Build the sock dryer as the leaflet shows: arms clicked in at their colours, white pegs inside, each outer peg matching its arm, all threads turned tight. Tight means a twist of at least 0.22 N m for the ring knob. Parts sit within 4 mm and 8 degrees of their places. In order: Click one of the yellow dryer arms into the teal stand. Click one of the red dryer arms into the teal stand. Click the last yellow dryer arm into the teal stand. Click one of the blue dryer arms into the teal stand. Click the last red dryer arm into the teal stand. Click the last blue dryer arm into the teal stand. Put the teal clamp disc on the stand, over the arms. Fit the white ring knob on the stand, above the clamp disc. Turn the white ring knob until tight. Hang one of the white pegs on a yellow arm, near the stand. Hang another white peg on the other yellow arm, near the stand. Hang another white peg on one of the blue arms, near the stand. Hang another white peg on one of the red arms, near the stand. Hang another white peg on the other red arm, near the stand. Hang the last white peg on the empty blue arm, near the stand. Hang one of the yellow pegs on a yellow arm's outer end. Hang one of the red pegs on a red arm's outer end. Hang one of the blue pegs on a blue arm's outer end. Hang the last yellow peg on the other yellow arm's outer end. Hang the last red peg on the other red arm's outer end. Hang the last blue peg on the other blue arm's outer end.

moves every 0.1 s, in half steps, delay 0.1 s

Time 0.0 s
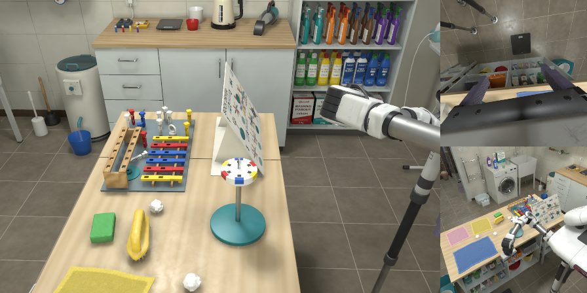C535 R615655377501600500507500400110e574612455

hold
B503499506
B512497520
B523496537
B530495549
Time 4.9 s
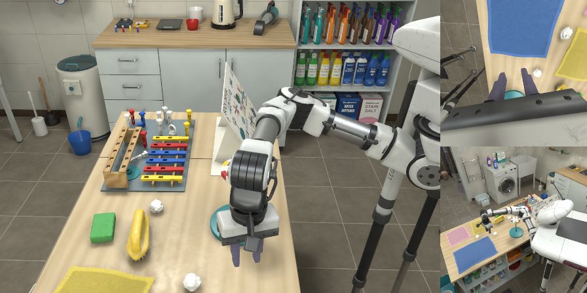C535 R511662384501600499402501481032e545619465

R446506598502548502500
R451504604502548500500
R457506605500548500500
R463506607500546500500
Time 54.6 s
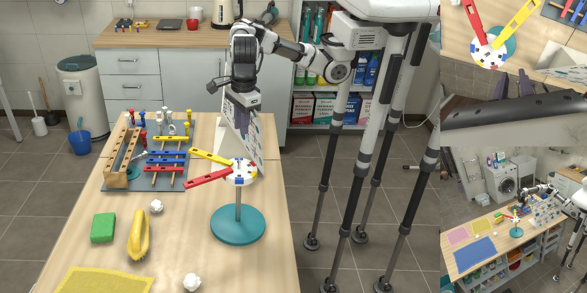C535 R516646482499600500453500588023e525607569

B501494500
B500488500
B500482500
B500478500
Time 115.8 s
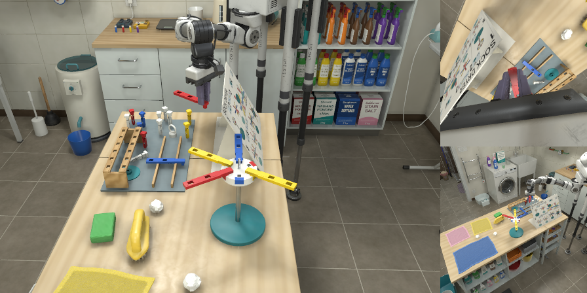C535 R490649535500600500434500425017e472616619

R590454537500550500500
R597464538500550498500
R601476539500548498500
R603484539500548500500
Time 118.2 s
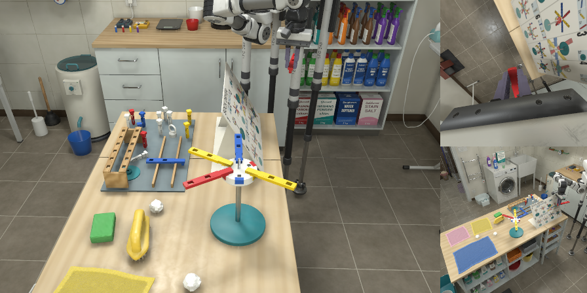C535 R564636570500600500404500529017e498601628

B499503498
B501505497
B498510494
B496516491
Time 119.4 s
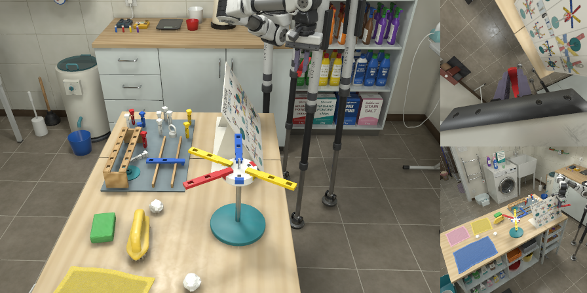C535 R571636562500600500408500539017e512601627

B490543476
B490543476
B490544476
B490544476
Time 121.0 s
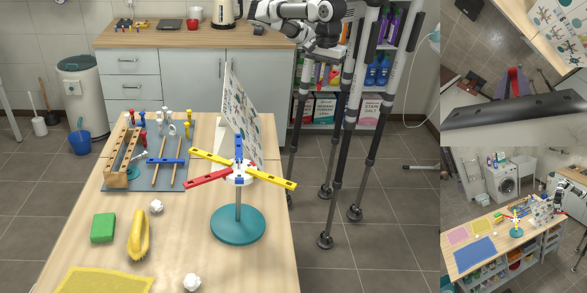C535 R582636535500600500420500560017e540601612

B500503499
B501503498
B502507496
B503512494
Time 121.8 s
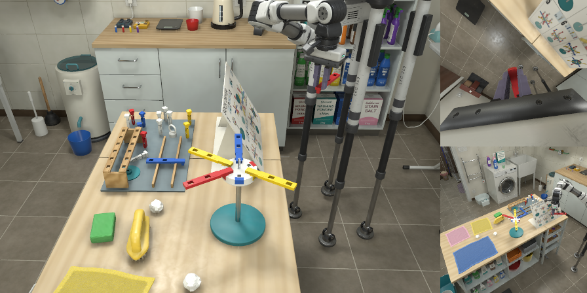C535 R580636529500600500422500563017e540601607

B509531484
B509534482
B510537481
B511539480
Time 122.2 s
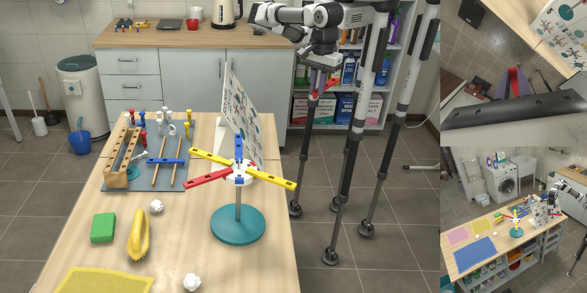C535 R575636519500600500425500566017e539601599

B512541478
B512542477
B512543477
B513543478
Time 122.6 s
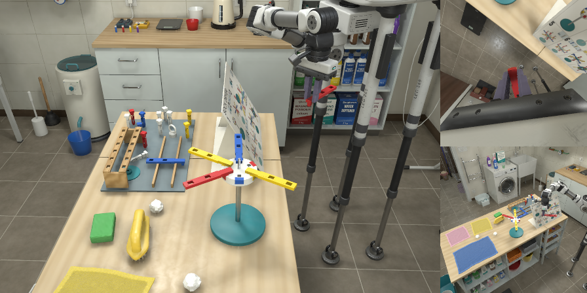C535 R568636507500600500430500571017e537601589

B513543478
B512543478
B512542478
B512540478
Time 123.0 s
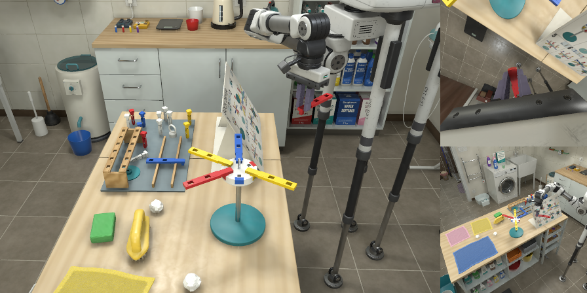C535 R560637495500600500435500576017e535601579

B511539479
B510537481
B509534483
B509530484
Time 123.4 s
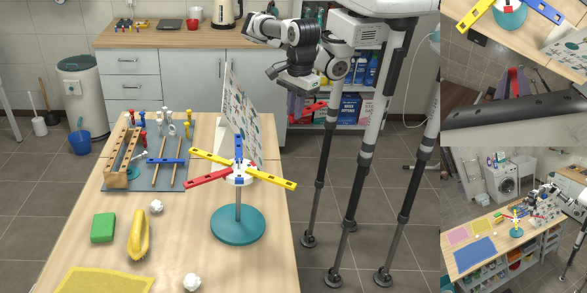C535 R551636484500600500439500580017e532601569

B508527486
B507523488
B505520490
B504516491
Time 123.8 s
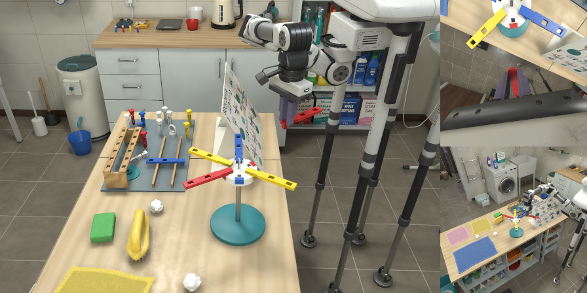C535 R545637476500600500443500582017e529601563

B503511494
B502506496
B501503498
B504507496
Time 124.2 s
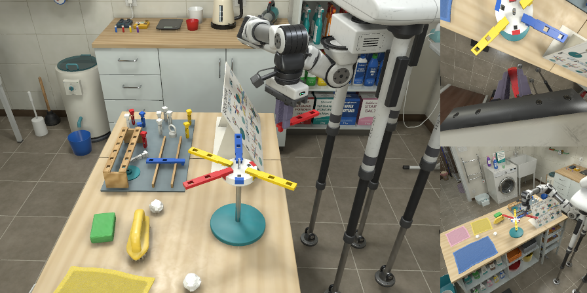C535 R542637473500600500445500583017e528601560

B511515491
B518525485
B522530482
B523532481
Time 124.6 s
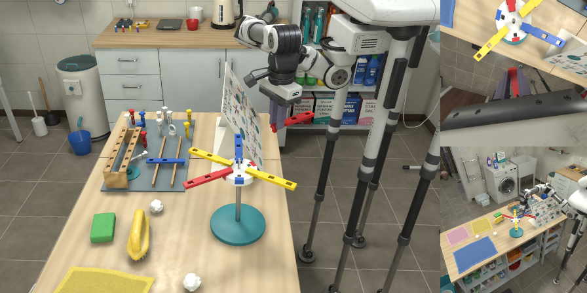C535 R536636471500600500447500585017e524601557

B521528483
B515522487
B508512493
hold
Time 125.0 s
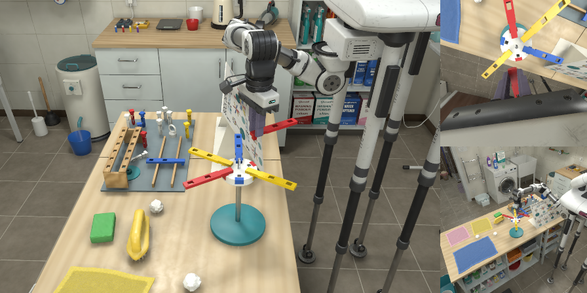C535 R523637463500600500451500587017e516601551

hold
hold
hold
hold
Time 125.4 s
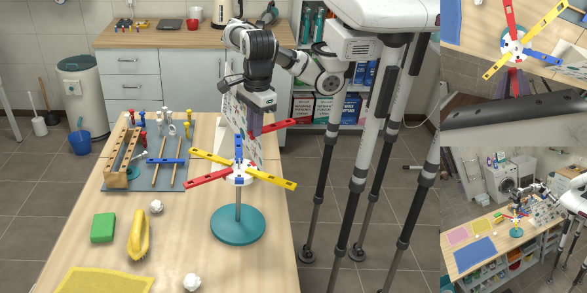C535 R523636464500600500451500587017e515601551

hold
hold
R500508502
R500522504
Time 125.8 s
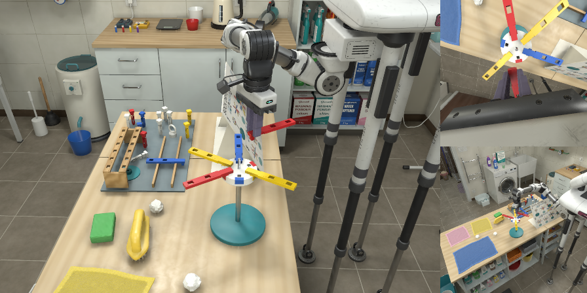C535 R523637463500600500451500587017e515601551

R499546510
R498566514
R498574514
R500572514500502500500
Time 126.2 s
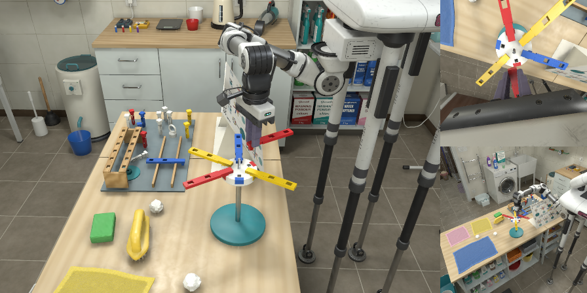C535 R522648466500600500451500587017e513605554

R499554510
R501532506
R500514502
R500504502
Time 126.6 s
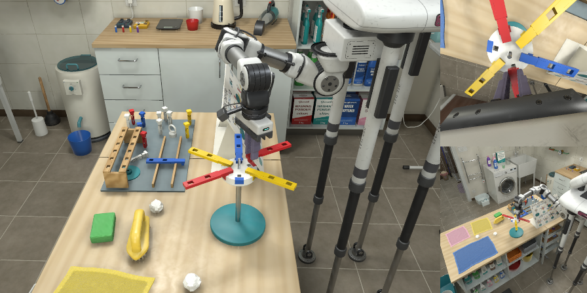C535 R522658468500600500452500588017e511609557

hold
hold
R500508498
R498516498
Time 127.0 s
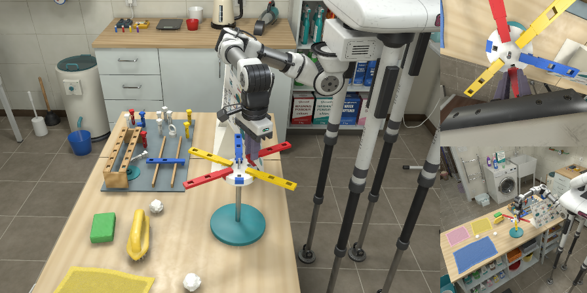C535 R522658468500600500452500588017e510610557

R498522500
R498524500
R500524500
R500524500
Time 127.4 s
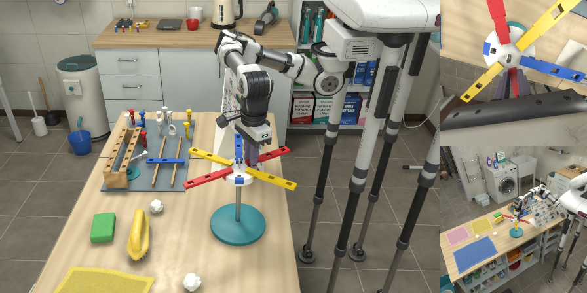C535 R522663468500600500452500588017e510611557

R500522500
R500528500
R500522500
R502512500
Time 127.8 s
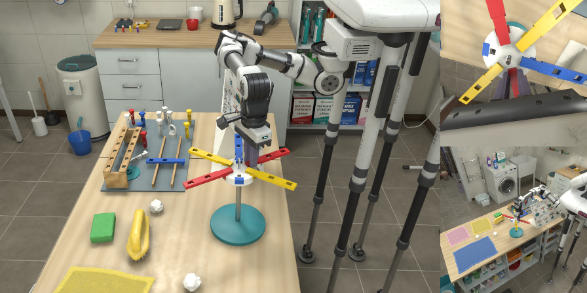C535 R522664467499600499452500588017e509612557

R502504500
R502496500
R502494500
hold
hold
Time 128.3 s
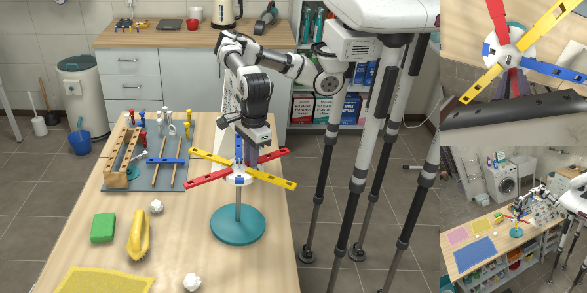C535 R522664467499600500452500588017e510612557

R502494500500500498510
R502494500500500498506
hold
hold
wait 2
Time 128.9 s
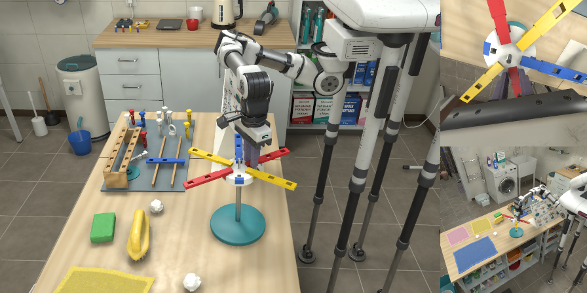C535 R522663467500600499452500588023e510612557

R498498500
R498490500
R500472500
R500454500
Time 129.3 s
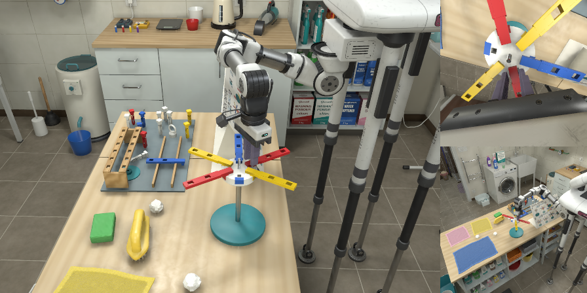C535 R522661467500600499452501588023e510611557

R500444502
R500440500
R502450500
R500466500e505490493
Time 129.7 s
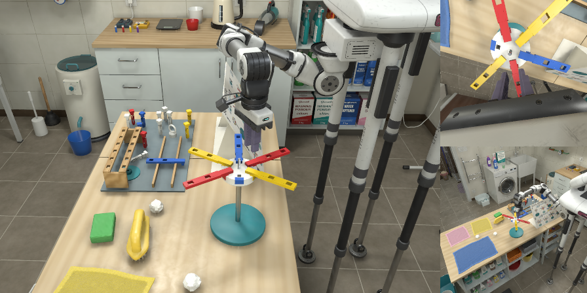C535 R522649467500600499452501588023e512606557

R500482500e502498496
hold
hold
hold
B498497502
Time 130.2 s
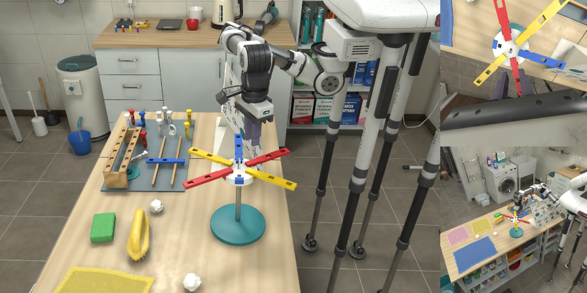C535 R522646467500600500452500588023e513605556

B493490507
B486481513
B481472518
B478467521
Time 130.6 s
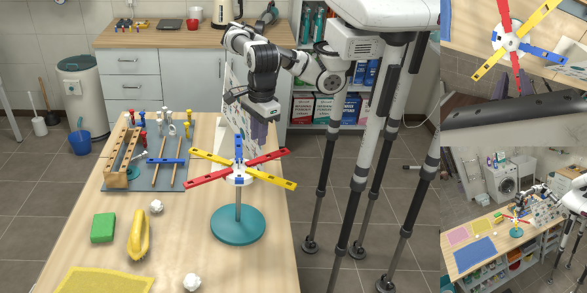C535 R528646469500600500450500587023e516605557

R500498502 B478467522
B480471520
B484478516
B491487509
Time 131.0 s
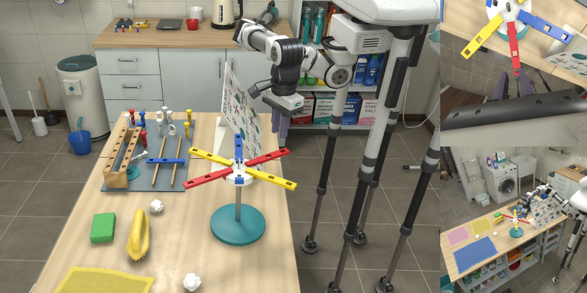C535 R543645477500600499445500583023e525605563

B497495503
B500497502
B499493504
B497488507
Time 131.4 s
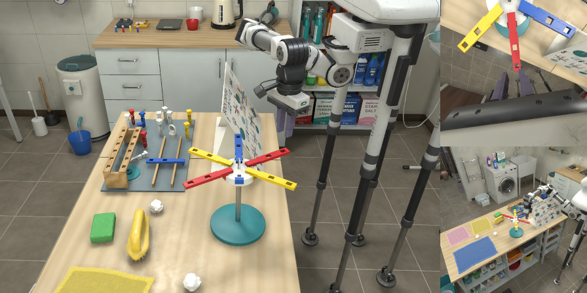C535 R545646477500600500443500582023e527605565

B494482510
B493478513
B493474515
B492471517
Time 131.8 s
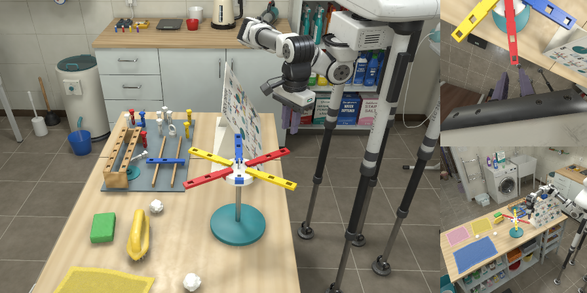C535 R550646482500600500441500581023e529605568

B491467519
B491464520
B490462522
B489460523
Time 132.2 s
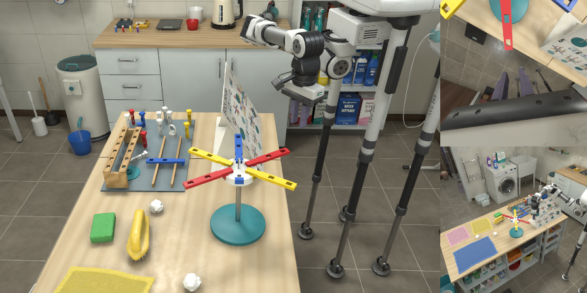C535 R558646491500600500436500577023e531605575

B489458524
B489457525
B489457525
B489456525
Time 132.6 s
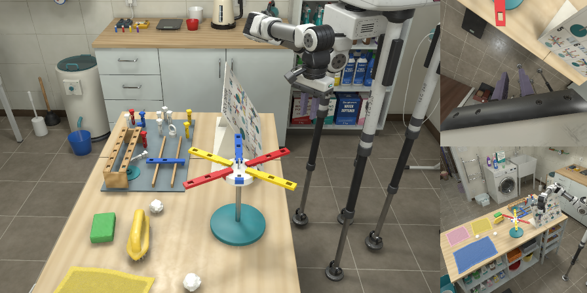C535 R567646502500600500431500572023e534605584

B489456525
B488457525
B489459524
B490461523
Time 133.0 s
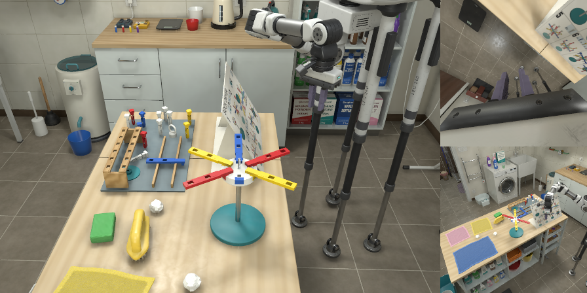C535 R576646514500600500425500567023e537605593

B490463522
B490465520
B491468518
B493471516
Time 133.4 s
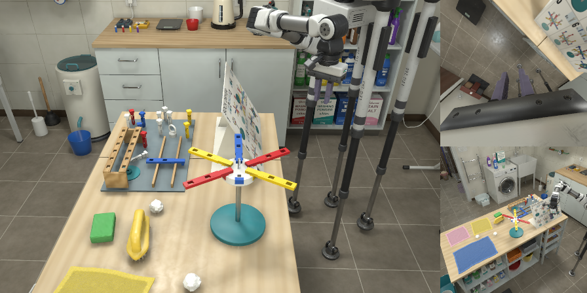C535 R582646525500600500421500562023e538605602

B494475514
B494480512
B495484510
B497488507
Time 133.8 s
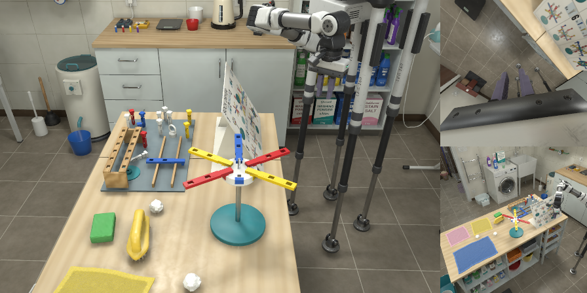C535 R586646532500600500419500558023e539605608

B498492504
hold
B500497502
B502494504
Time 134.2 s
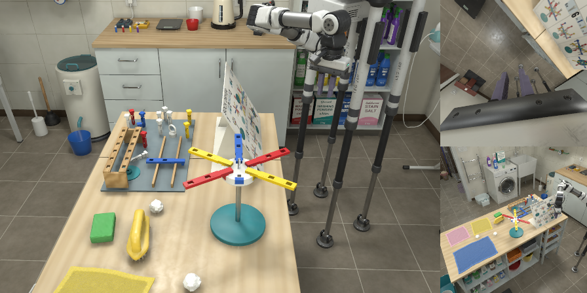C535 R586646534500600500418500558023e539605610

B503489507
B504484509
B505479512
B506475515
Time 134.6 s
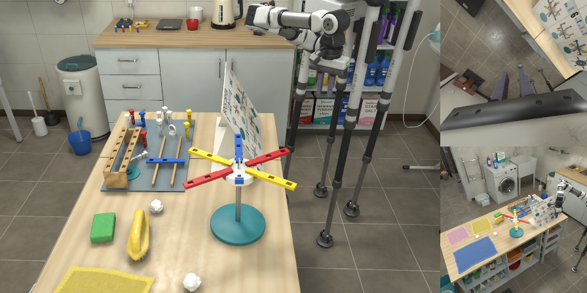C535 R586646536500600500417500556023e537605610

B507471517
B508468518
B508465520
B509463522
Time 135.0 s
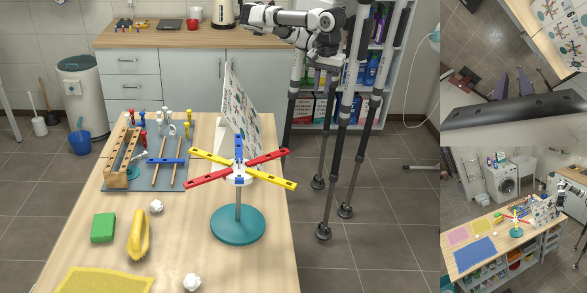C535 R584646542500600500414500551023e532605613

B510461523
B511459524
B511457525
B511457525
